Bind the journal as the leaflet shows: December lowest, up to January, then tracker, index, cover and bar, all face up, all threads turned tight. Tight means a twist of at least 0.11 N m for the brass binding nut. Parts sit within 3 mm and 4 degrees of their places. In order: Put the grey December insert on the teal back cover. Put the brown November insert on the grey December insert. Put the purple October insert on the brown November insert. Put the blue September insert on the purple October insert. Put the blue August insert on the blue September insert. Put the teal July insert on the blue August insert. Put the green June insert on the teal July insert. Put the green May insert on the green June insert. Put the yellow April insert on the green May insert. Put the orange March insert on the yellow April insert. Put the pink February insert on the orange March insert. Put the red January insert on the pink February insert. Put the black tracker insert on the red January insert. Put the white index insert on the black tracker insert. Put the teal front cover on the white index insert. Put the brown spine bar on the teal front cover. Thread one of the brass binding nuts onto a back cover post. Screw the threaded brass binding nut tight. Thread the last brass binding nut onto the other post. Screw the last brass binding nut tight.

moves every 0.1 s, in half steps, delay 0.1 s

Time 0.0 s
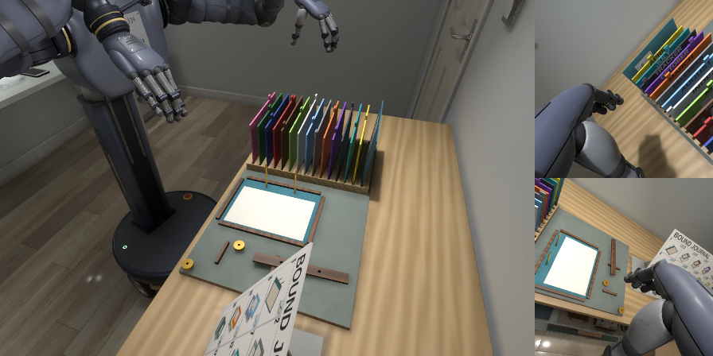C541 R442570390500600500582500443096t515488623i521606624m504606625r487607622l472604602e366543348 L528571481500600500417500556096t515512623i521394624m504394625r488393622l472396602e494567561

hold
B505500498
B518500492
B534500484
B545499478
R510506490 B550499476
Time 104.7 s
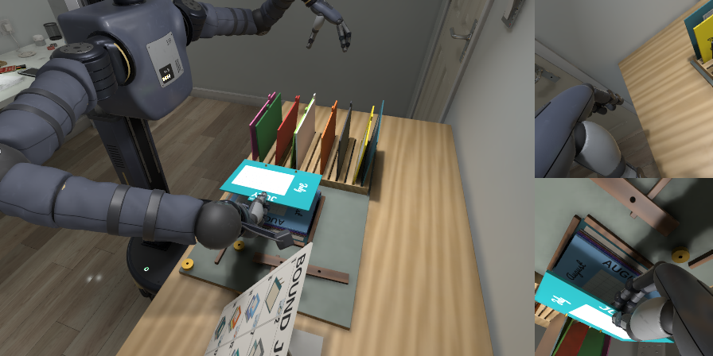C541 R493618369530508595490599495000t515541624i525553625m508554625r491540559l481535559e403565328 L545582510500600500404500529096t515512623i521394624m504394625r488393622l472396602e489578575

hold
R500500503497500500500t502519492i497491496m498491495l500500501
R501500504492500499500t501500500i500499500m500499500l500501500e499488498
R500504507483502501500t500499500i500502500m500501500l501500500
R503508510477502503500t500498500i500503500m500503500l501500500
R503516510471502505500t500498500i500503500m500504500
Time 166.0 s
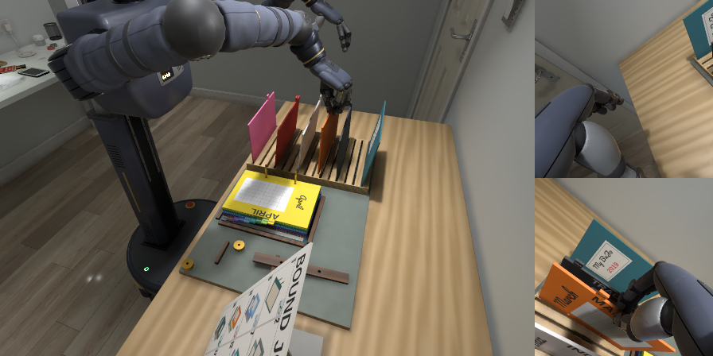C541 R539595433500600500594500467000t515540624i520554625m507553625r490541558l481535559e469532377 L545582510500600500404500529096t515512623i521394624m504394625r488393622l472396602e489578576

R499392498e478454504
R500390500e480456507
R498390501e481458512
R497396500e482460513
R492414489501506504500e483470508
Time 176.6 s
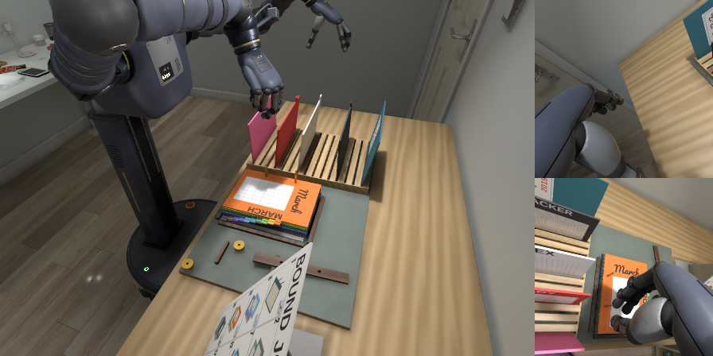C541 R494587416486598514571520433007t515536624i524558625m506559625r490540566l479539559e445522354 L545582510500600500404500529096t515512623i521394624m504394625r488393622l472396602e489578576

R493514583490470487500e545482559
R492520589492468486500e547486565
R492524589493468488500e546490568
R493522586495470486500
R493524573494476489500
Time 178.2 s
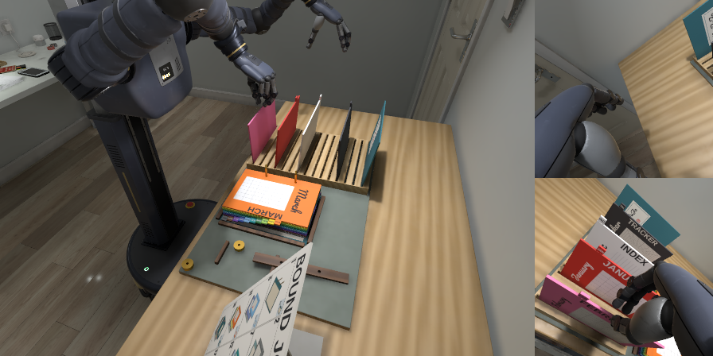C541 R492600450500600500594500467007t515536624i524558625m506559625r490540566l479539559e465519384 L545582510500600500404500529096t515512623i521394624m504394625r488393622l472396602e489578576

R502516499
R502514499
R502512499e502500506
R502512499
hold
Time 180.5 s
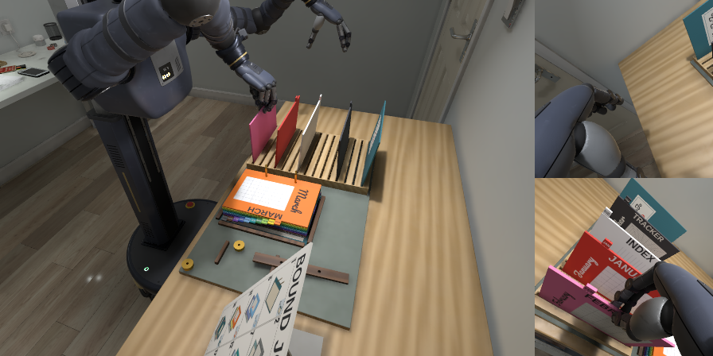C541 R493605450500600500594500467000t517541624i526554625m508554625r491540558l479540553e467521385 L545582510500600500404500529096t515512623i521394624m504394625r488393622l472396602e489578576

Rl502498503
Rl502498503
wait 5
R499492498
R499480498
R500462500
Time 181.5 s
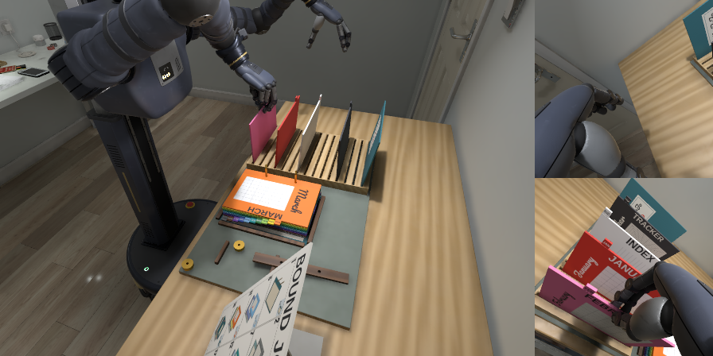C541 R493604450500600500594500467000t517541624i526554625m508554625r491541558l481536559e467521385 L545582510500600500404500529096t515512623i521394624m504394625r488393622l472396602e489578576

R500446500
R498424501
R500404500
R500394500e456454485
R499390498
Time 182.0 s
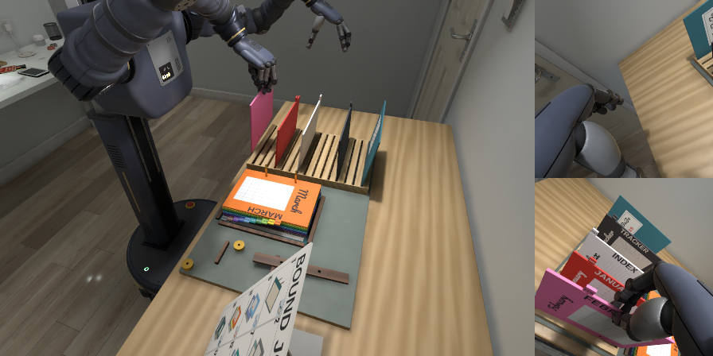C541 R493587450500600500594500467000t516541624i526553625m508554625r491541558l481536559e461514381 L545582510500600500404500529096t515512623i521394624m504394625r488393622l472396602e489578576

R497390500
R500396497500502500500
R502414486502506503500
R501436472503512508500
R501468452505518514500e477498470
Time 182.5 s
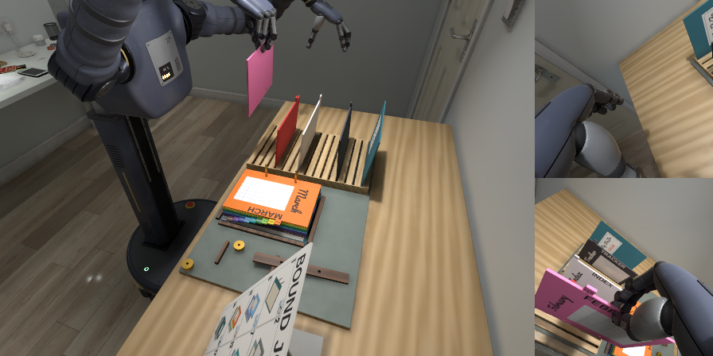C541 R493560449499600501594501465000t516541624i526553625m508554625r491541558l481536559e451505378 L545582510500600500404500529096t515512623i521394624m504394625r488393622l472396602e489578576

R500494437509524518500
R501508429510528520500
R502514426513528520500
R502516426513528520500
R502516426513528520500
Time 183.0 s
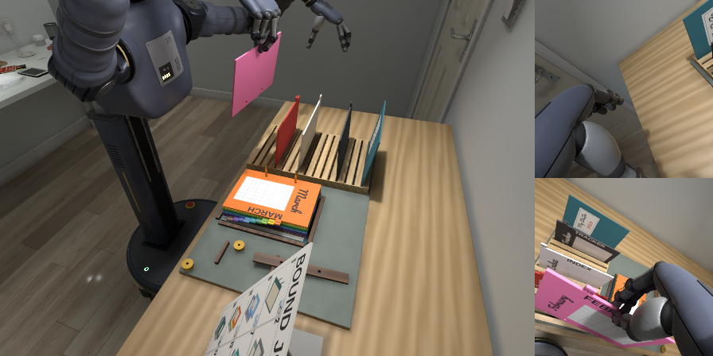C541 R492557433484598511582519446000t516541624i526553625m508554625r491541558l481536559e446509367 L545582510500600500404500529096t515512623i521394624m504394625r488393622l472396602e489578576

R502518426513528518500
R500520427515528516500e472530451
R499520426516528515500e468530451
R499518426518528517500
R498518424519530515500
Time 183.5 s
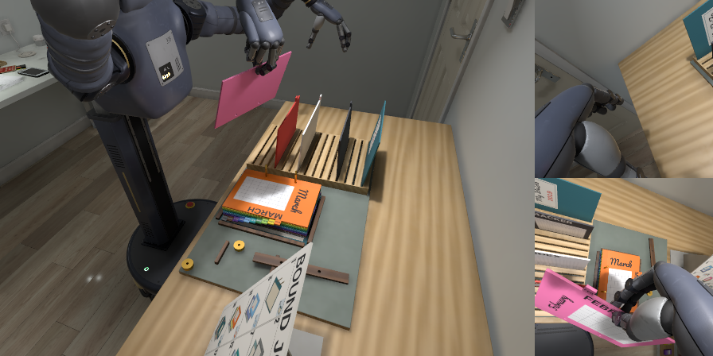C541 R492562413474592531561540432000t516541624i526553625m508554625r491541558l481536559e439517353 L545582510500600500404500529096t515512623i521394624m504394625r488393622l472396602e489578576

R499518426518530514500
R499518426518528511500
R497518427518526511500
R497524427520528510500
R497532427522528509500e456536468
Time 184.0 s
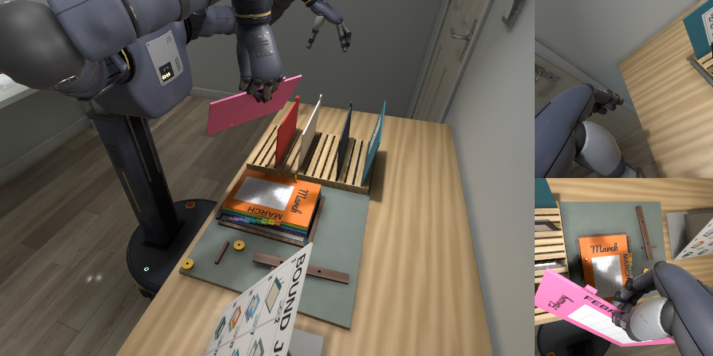C541 R491566394475581553536559428000t516541624i526553625m508554625r491541558l481536559e429528341 L545582510500600500404500529096t515512623i521394624m504394625r488393622l472396602e489578576

R496542425522528509500
R496550425522528506500
R496552425524528505500
R496548428522528503500
R495544434522528503500
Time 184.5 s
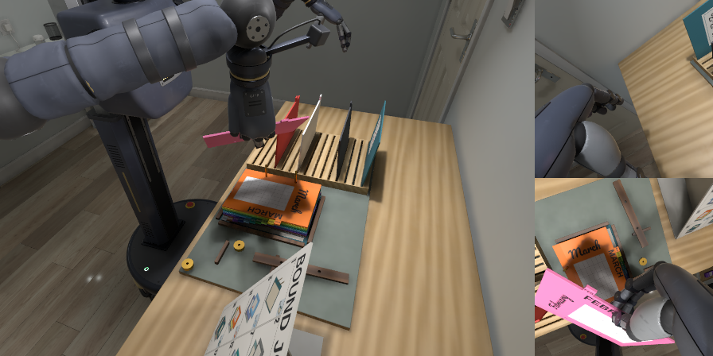C541 R491578375487566574513576436000t516541624i526553625m508554625r491541558l481536559e417540333 L545582510500600500404500529096t515512623i521394624m504394625r488393622l472396602e489578576

R495542444522528503500
R495542461523528500500
R496542478522528499500
R496542491523528497500
R496542498523528497500
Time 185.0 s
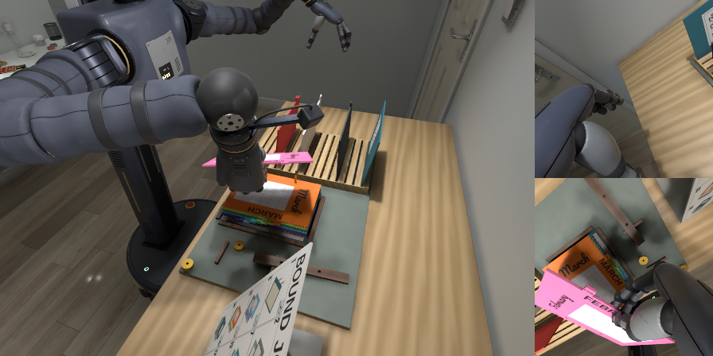C541 R490589362507548587497588452000t516541624i526553625m508554625r491541558l481536559e407550329 L545582510500600500404500529096t515512623i521394624m504394625r488393622l472396602e489578576

R494546499524528495500
R494550499525526493500
R496554501527520492500
R499556498525512493500
R499548498521506494500
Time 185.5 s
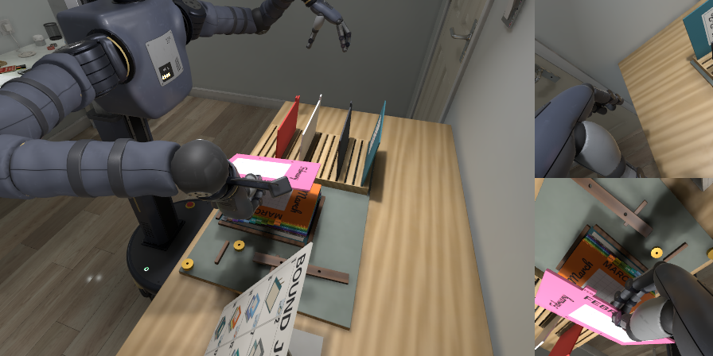C541 R490601362530526592493597475000t516541624i526553625m508554625r491541558l481536559e397558328 L545582510500600500404500529096t515512623i521394624m504394625r488393622l472396602e489578576

R499534498514502495500
R500516500508500497500
hold
hold
hold
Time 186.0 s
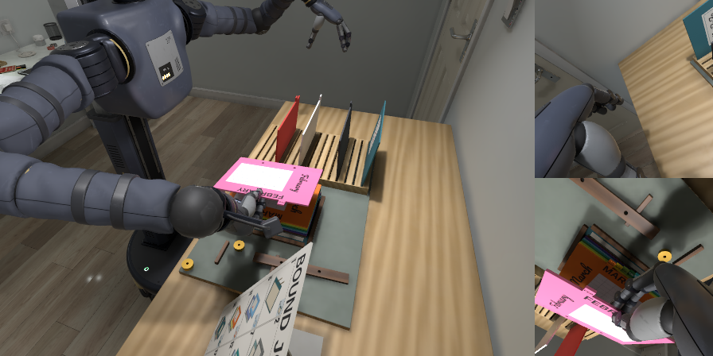C541 R490608362533514593496599487000t516541624i526553625m508554625r491541558l481536559e396560328 L545582510500600500404500529096t515512623i521394624m504394625r488393622l472396602e489578576

R500506507502500503500
R501512514504500505500e510494500 Le500500500
R504516522505500506500
R507516525505500506500
R505518524
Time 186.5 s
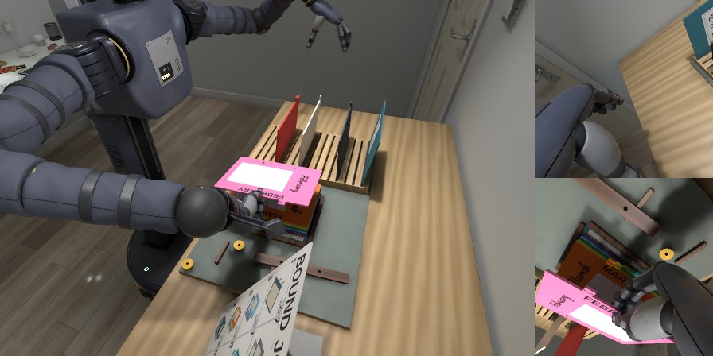C541 R491610365533513594493599489000t516541624i526553625m508554625r491541558l481536559e398560328 L545582510500600500404500529096t515512623i521394624m504394625r488393622l472396602e489578576

R505516516
R503516510
R501516504
R500516503
R498516501
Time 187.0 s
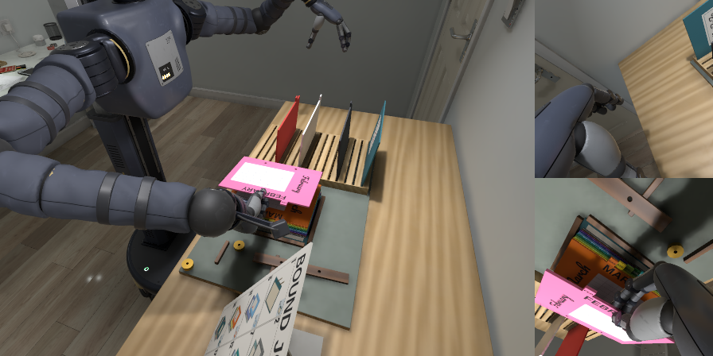C541 R492615369533513594491599490000t516541624i526553625m508554625r491541558l481536559e401561328 L545582510500600500404500529096t515512623i521394624m504394625r488393622l472396602e489578576

R500514500
R500510500
hold
R500500500
hold
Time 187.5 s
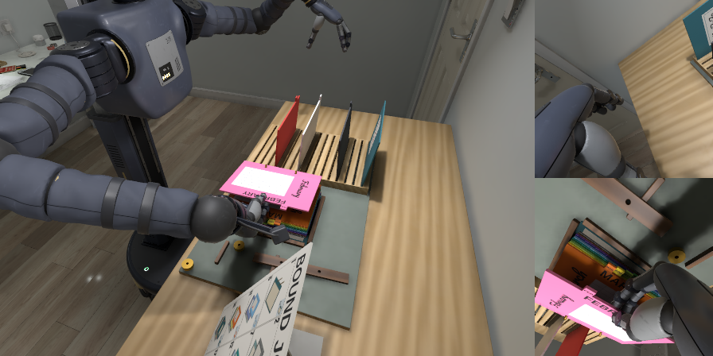C541 R492618369533513594491599490000t516541624i526553625m508554625r491541558l481536559e401561328 L545582510500600500404500529096t515512623i521394624m504394625r488393622l472396602e489578576

hold
R501500502498500501500t502518493i497491497m498492496l500499501
R502500506496500501500t500499500i500499500m500499500l500501500
R502500509490500500500t500499500i500501500m500501500l500501500
R502500509483500501500t500498500i500503500m500503500l501500500
R502500506475500504500l501500500
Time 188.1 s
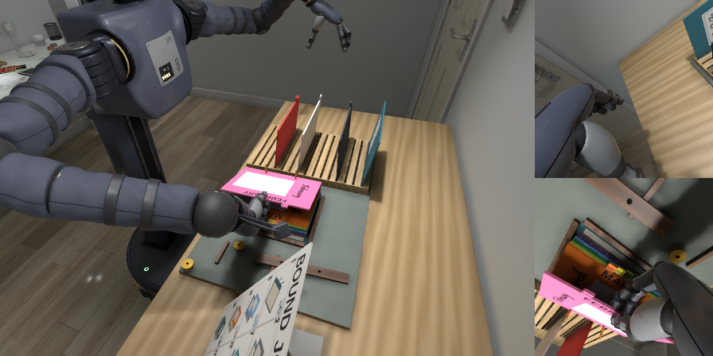C541 R493619370533517593490599486001t516538625i526554626m509555625r491541557l481536559e402561328 L545582510500600500404500529096t515512623i521394624m504394625r488393622l472396602e489578576

R501502504469500506500i500502500
R501506502469500506500
R499510498472500506500i500501499
R498516497478500507500
R499518496480500507500
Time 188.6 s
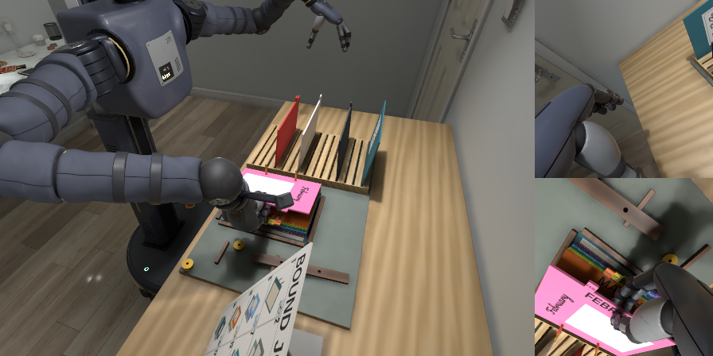C541 R493621370531541586486591461005t516538624i526557625m508558625r491541557l481536559e403558328 L545582510500600500404500529096t515512623i521394624m504394625r488393622l472396602e489578576

R497516490484500505500
R495510486488500504500e503492500
R491504482e498490501
R491496479e489498498
R494480482e484500499
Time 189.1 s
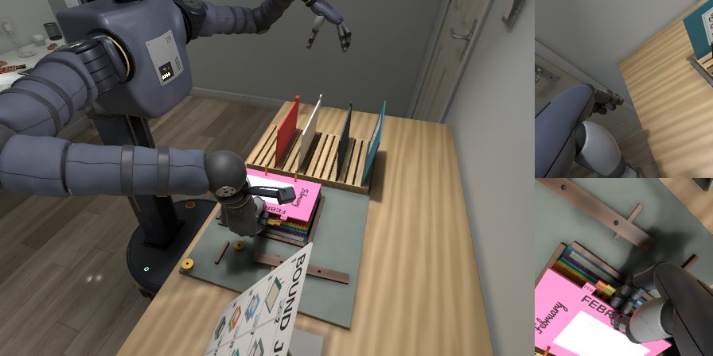C541 R491625367529553580482585450005t516538624i526558625m509558625r491541557l481536559e405556328 L545582510500600500404500529096t515512623i521394624m504394625r488393622l472396602e489578576

R495464486t500499500i499500501m499500500r500500503l500501500
R497460492t499498500i498500501r500499503l499501500
R498466497m498500500
R499482498r499500505l500501500
Rr499500505l500501500
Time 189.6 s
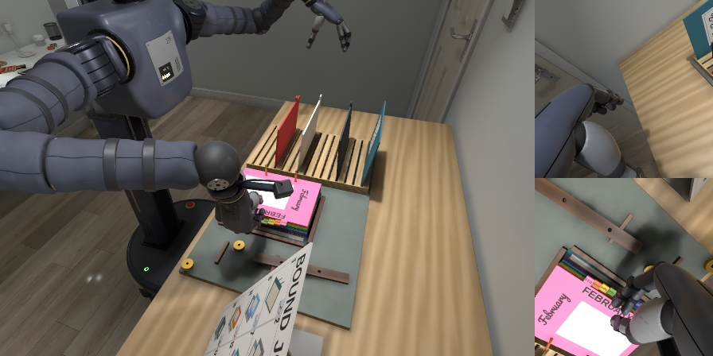C541 R490618364529553580482585450007t516536624i525558626m508558625r491540560l480536559e401556328 L545582510500600500404500529096t515512623i521394624m504394625r488393622l472396602e489578576

Rl500501500
Rr500500502l500501500
R500498500l500501500
R502494506497496500500r500500501
R504488512493490500500l500501501
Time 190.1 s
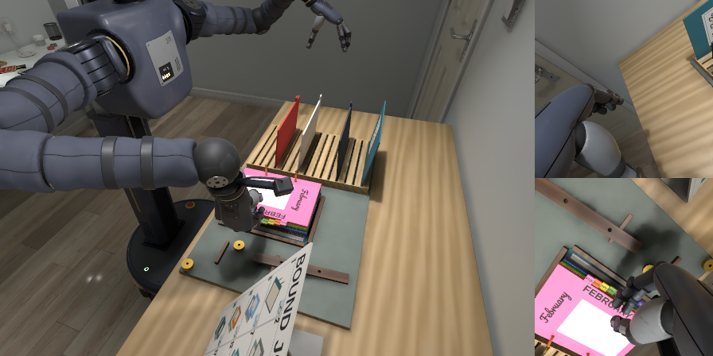C541 R490616364529553580482585450007t515536624i524558626m506558625r490540565l479538559e401555328 L545582510500600500404500529096t515512623i521394624m504394625r488393622l472396602e489578576

R508480524486482501500
R513472533483478501500
R513468538481474502500
R513466540478472501500
R513466543478470501500
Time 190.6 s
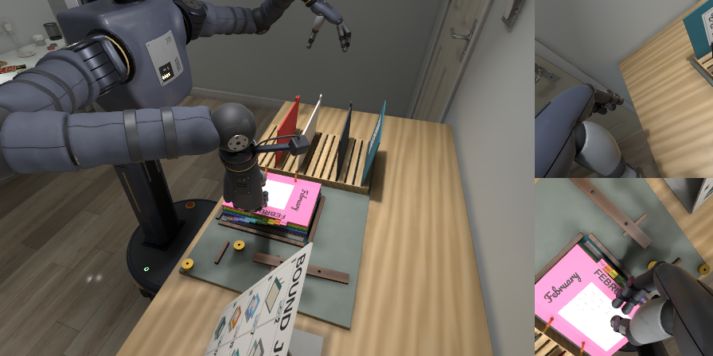C541 R492610371513564575492577436007t515536624i524558626m506558625r490540566l479539560e409552329 L545582510500600500404500529096t515512623i521394624m504394625r488393622l472396602e489578576

R513466543478470501500e549462515
R514466542478470501500
R514466542478472501500
R513468543480472500500
R511468544479472499500
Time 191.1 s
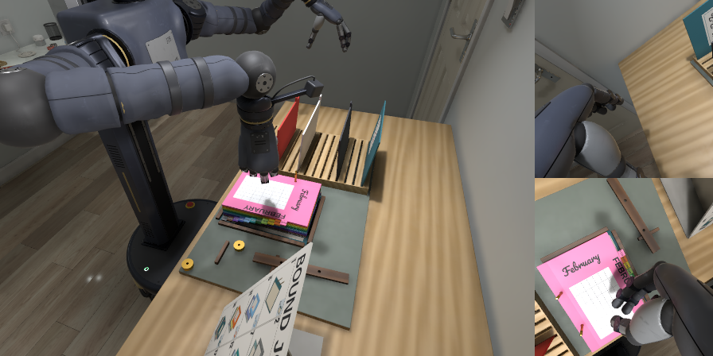C541 R495602381495577563509563423007t515536624i524558626m506558625r490540566l479539560e423542334 L545582510500600500404500529096t515512623i521394624m504394625r488393622l472396602e489578576

R512470546479470496500
R514474548482470493500
R512476549484470492500e536470528
R512476552483470491500e536468531
R512476552482470489500e535468533
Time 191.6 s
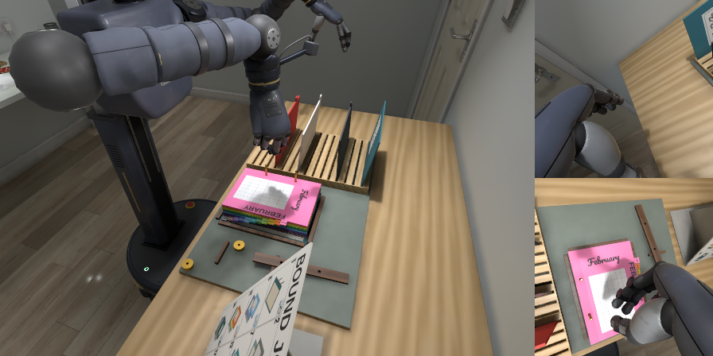C541 R498594394483589543536546419007t515536624i524558626m506558625r490540566l479539560e434534341 L545582510500600500404500529096t515512623i521394624m504394625r488393622l472396602e489578576

R513476553482470489500e534468535
R513476553483470488500
R512476552484470489500
R510480550483470491500
R511484554484470489500
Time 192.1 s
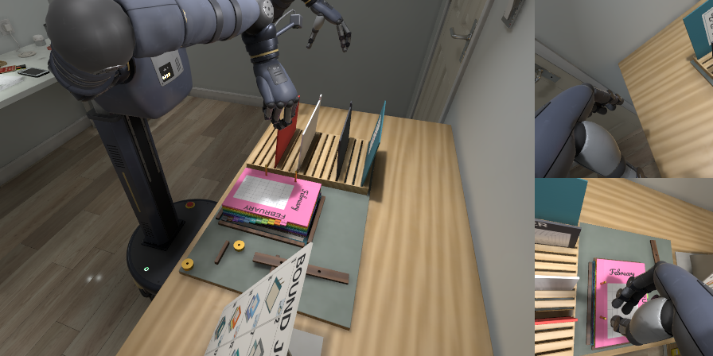C541 R502588407483596523562528427007t515536624i524558626m506558625r490540566l479539560e443526350 L545582510500600500404500529096t515512623i521394624m504394625r488393622l472396602e489578576

R513492560486470488500
R515504569488470487500e535480546
R517514575490468487500
R517520578492468486500
R517522578494468485500
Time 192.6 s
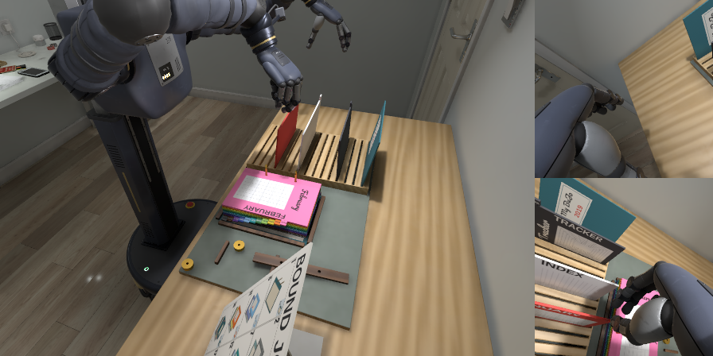C541 R506589424490599506583512446007t515536624i524558626m506558625r490540566l479539560e453521362 L545582510500600500404500529096t515512623i521394624m504394625r488393622l472396602e489578576

R517522575495470486500
R515524566494476489500e535504549
R514524555496482491500e529504545
R509520536498490494500e520506530
R503516518
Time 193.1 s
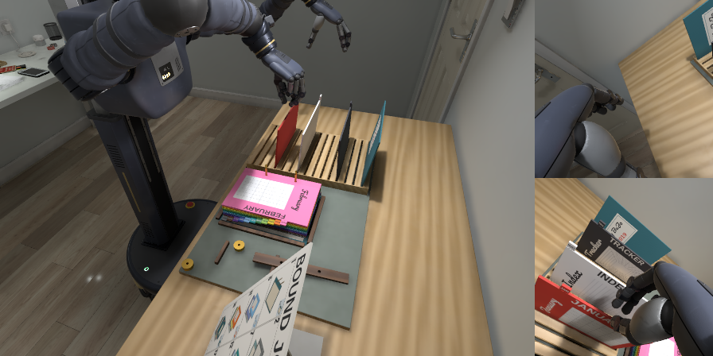C541 R511595442500600499594500466007t515536624i524558626m506558625r490540566l479539560e463522376 L545582510500600500404500529096t515512623i521394624m504394625r488393622l472396602e489578576

R501508504
hold
hold
hold
R500506497
R500514497501498502500
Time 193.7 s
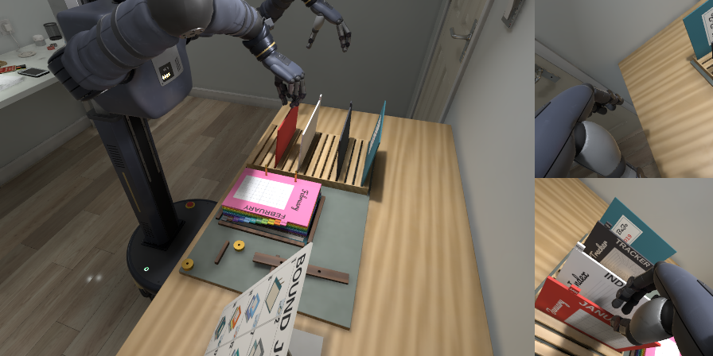C541 R511597443500600500594500466007t515536624i524558626m506558625r490540566l479539560e465523378 L545582510500600500404500529096t515512623i521394624m504394625r488393622l472396602e489578576

R500518497
R500518500
R500516500
R498512501
R496510501
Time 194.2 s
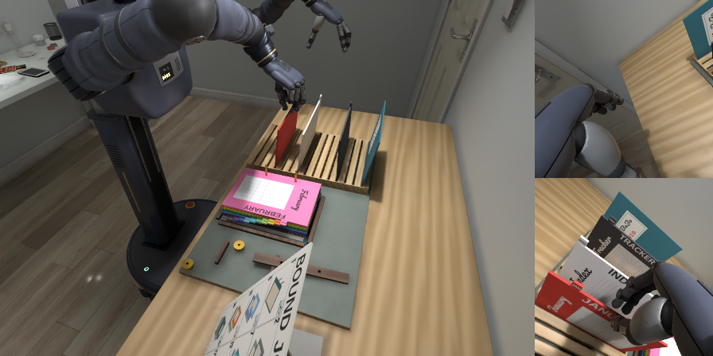C541 R511601443500600500594500467007t515536624i524558626m506558625r490540566l479539560e466526377 L545582510500600500404500529096t515512623i521394624m504394625r488393622l472396602e489578576

R496512501
R496514501
R498512501
R500508500
hold
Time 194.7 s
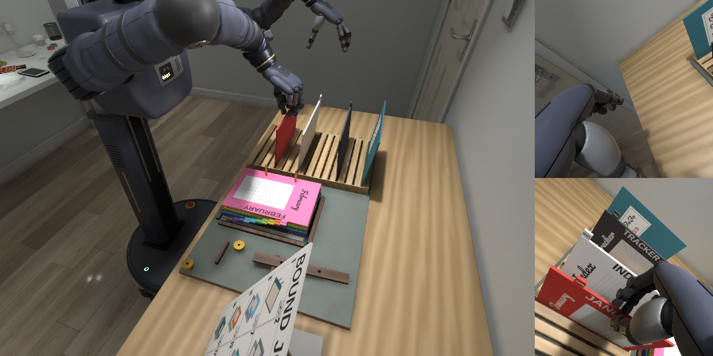C541 R510604443500600500594500467007t515536624i524558626m506558625r490540566l479539560e467528378 L545582510500600500404500529096t515512623i521394624m504394625r488393622l472396602e489578576

hold
hold
Rt500505500i500494500m500495500
hold
Rt500505500i499493499m500495500
Rt500506498m500497498
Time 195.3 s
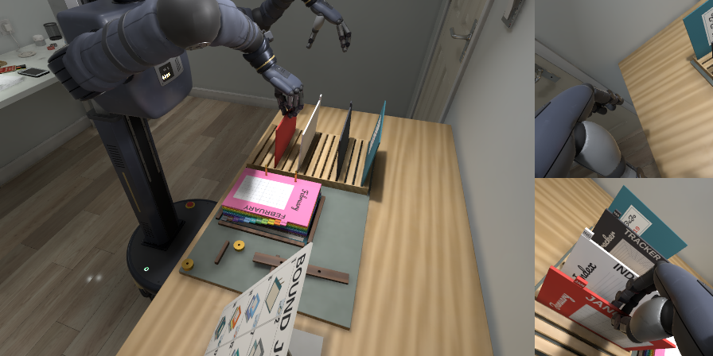C541 R510605443500600500594500467002t515538625i524555626m506555626r490540566l479539560e467528378 L545582510500600500404500529096t515512623i521394624m504394625r488393622l472396602e489578576

Rt502520491i497490495m499492495r500500498l500501498
Rt504532483i496484492m499487491r500500497l501500497
Rt505535481i495482491m499485491l501500497
Rr500500497l501501497
Rr500500497l501500497
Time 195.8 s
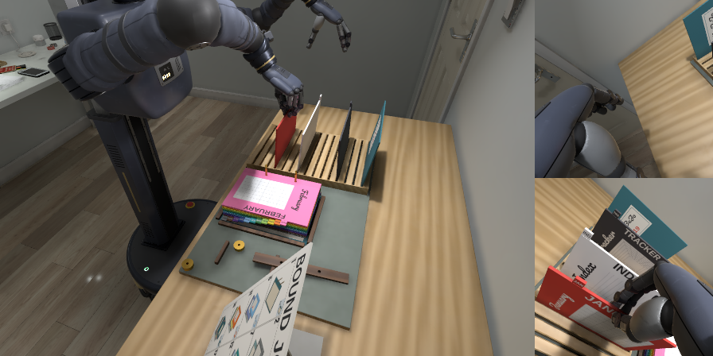C541 R510605443500600500594500467000t516540624i527553625m508553624r490540563l479539557e467528378 L545582510500600500404500529096t515512623i521394624m504394625r488393622l472396602e489578576

Rl500500498
Rr500500497l500500498
Rm503486492l502498503
hold
hold
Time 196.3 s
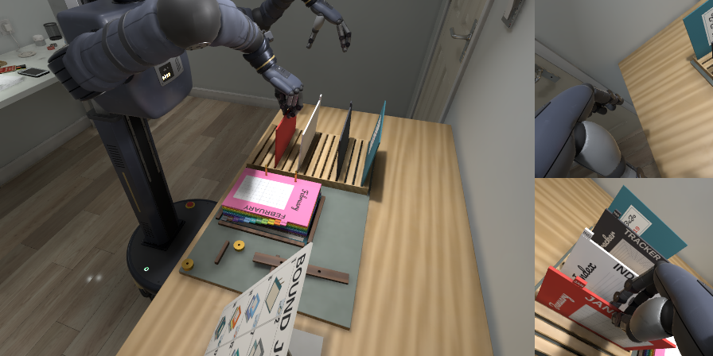C541 R510605443500600500594500467000t516540624i527552625m503553624r490540559l480538556e467528378 L545582510500600500404500529096t515512623i521394624m504394625r488393622l472396602e489578576

Rl502498503
Rl502498503
Rl502498503
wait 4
R500490500
R500480500
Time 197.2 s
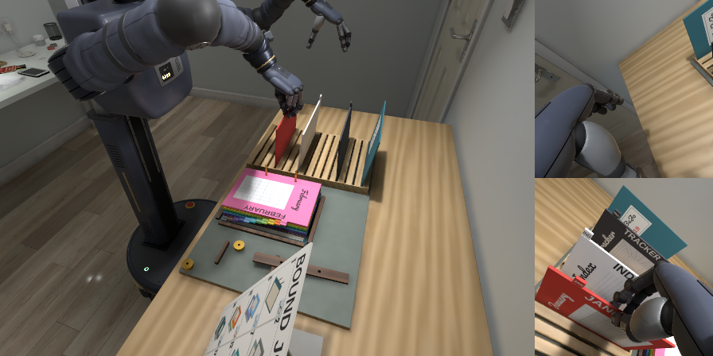C541 R510605443500600500594500467000t516540624i527552625m505553624r490540559l481535560e467528378 L545582510500600500404500529096t515512623i521394624m504394625r488393622l472396602e489578576

R500462500e487476500
R499446498
R498422501
R500406500
R500394500e468454497
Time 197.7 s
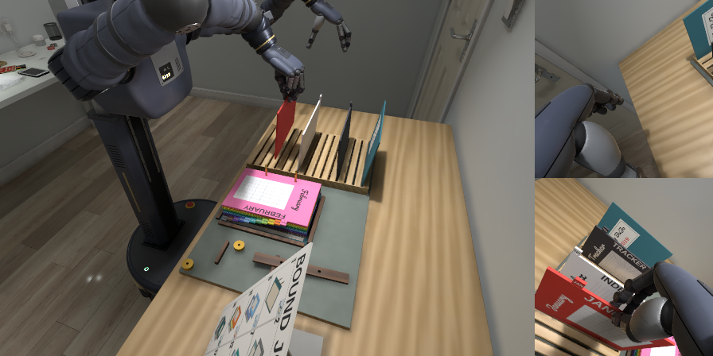C541 R510590443500600500594500467000t516540624i527552625m505553624r490540559l481535560e464522377 L545582510500600500404500529096t515512623i521394624m504394625r488393622l472396602e489578576

R499390498e466452501
R500390500
R499396498498502501500
R498414487501506504500
R495436474504512509500
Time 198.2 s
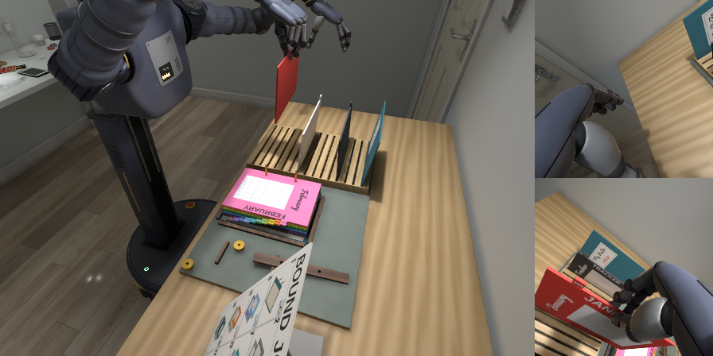C541 R510561443499600500594501466000t516540624i527552625m505553624r490540559l481535560e455511376 L545582510500600500404500529096t515512623i521394624m504394625r488393622l472396602e489578576

R493466455508518514500
R490492440509524518500e483504471
R489508433510528520500e482510463
R488514431510528520500e483516461
R485516431513528520500e483520458
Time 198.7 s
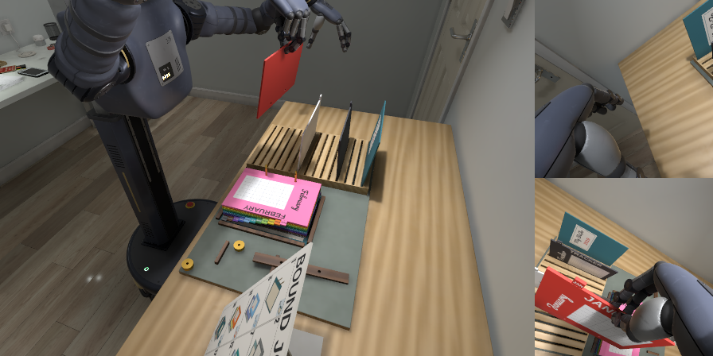C541 R508556431487599508585515450000t516540624i527552625m505553624r490540559l481535560e450510370 L545582510500600500404500529096t515512623i521394624m504394625r488393622l472396602e489578576

R485518431513528520500
R485518431513528518500
R486520432515528516500
R485520431516528518500
R485518431518528517500
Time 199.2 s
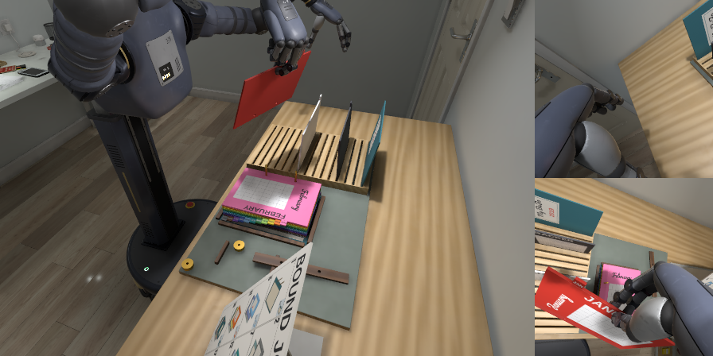C541 R503561411474592528563538433000t516540624i527552625m505553624r490540559l481535560e445517357 L545582510500600500404500529096t515512623i521394624m504394625r488393622l472396602e489578576

R484518429518530514500
R484516429518530514500e460526457
R485516431520528513500
R484518432518526511500
R482526433520528510500
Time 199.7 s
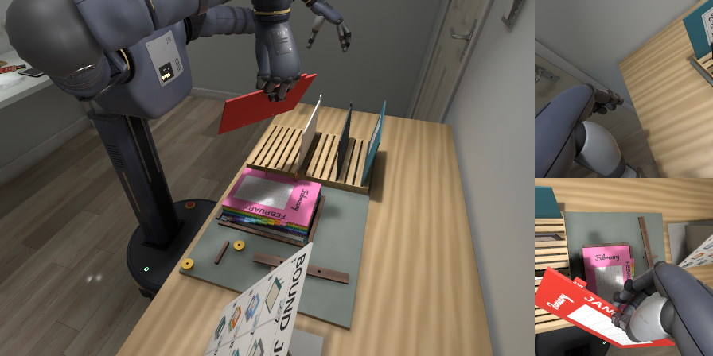C541 R499566393473582551538558428000t516540624i527552625m505553624r490540559l481535560e435525345 L545582510500600500404500529096t515512623i521394624m504394625r488393622l472396602e489578576

R482532431522528509500
R481544429522528509500
R481550429522528509500
R481552432522528506500e445538471
R480548435522528503500e445540474
